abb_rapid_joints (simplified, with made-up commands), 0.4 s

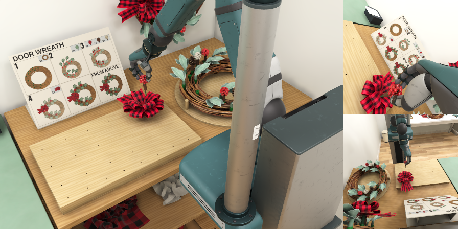R joints -5 19 122 2 -14, 569 54 211, 3 -14 -99, 96 28 -1, 26, tips 15 26 124, 24 67 126, 6 67 126. Torso joints 717. Base. Camera -412 541 940, 66 -40 -64, -54 -84 -3
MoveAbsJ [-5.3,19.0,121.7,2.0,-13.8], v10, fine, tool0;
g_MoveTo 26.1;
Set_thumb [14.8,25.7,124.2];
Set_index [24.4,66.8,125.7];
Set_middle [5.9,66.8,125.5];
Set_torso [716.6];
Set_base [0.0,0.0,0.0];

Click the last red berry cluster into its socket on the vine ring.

MoveAbsJ [6.5,25.1,112.0,5.4,-14.3], v300, fine, tool0;
g_MoveTo 11.3;
Set_thumb [19.1,63.6,107.3];
Set_index [20.7,44.0,117.6];
Set_middle [5.4,46.9,117.2];
Set_base [0.1,0.0,0.0];
